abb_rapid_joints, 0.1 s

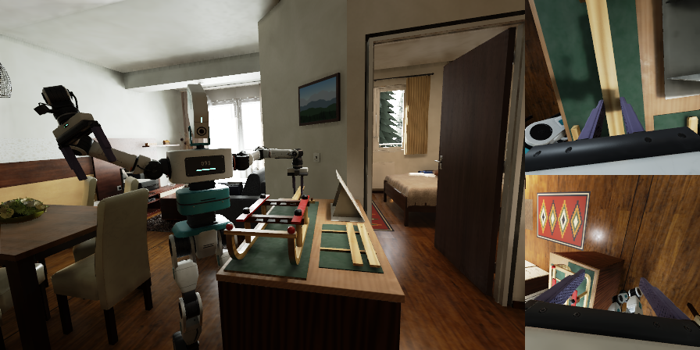R joints -5 115 32 80 -49 100 -129, 407 -435 445, 26 32 -91, -60 -69 -42, 128. L joints 83 135 -84 113 -85 89 -66, 115 604 159, 0 0 -100, 70 72 0, 35. Torso joints 389. Base. Camera 1359 -335 504, -87 47 -14, 48 87 -5
T_ROB_R: MoveAbsJ [-4.7,114.9,31.9,80.0,-49.2,100.4,-129.1], vmax, fine, tool0;
T_ROB_R: g_MoveTo 128.0;
T_ROB_L: MoveAbsJ [83.1,135.4,-83.9,113.3,-85.2,89.3,-66.2], vmax, fine, tool0;
T_ROB_L: g_MoveTo 35.3;
Set_torso [388.6];
Set_base [0.0,0.0,0.0];

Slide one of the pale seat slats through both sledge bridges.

T_ROB_R: MoveAbsJ [-4.7,114.9,31.9,80.0,-49.2,100.4,-129.2], vmax, fine, tool0;
T_ROB_L: MoveAbsJ [82.6,134.0,-83.4,115.7,-85.0,89.1,-62.7], vmax, fine, tool0;
T_ROB_L: g_MoveTo 0.9;
Set_base [0.0,-0.1,0.0];
